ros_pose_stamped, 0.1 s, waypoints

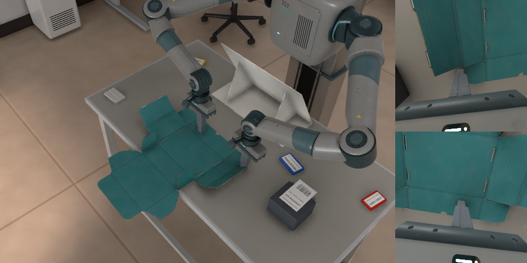R 501 -95 15, 1 5 -100, -3 -100 -5, 0. L 507 158 15, 1 -6 -100, -3 -100 6, 0. Base. Camera 1270 761 1285, -44 -50 -75, -76 65 1
right_pose: {position: {x: 0.5007, y: -0.0951, z: 0.0149}, orientation: {x: -1.000, y: 0.013, z: -0.003, w: 0.026}}
right_gripper: {position: 0.0000}
left_pose: {position: {x: 0.5074, y: 0.1581, z: 0.0146}, orientation: {x: 0.999, y: -0.014, z: 0.004, w: 0.030}}
left_gripper: {position: 0.0000}
base: {forward: 0.0000, left: 0.0000, turn_left: 0.000}

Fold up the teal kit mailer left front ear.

right_pose: {position: {x: 0.5008, y: -0.0962, z: 0.0073}, orientation: {x: -1.000, y: 0.013, z: -0.004, w: 0.021}}
left_pose: {position: {x: 0.5075, y: 0.1517, z: 0.0199}, orientation: {x: 0.999, y: -0.014, z: 0.007, w: 0.048}}
base: {forward: 0.0005, left: 0.0005, turn_left: 0.000}
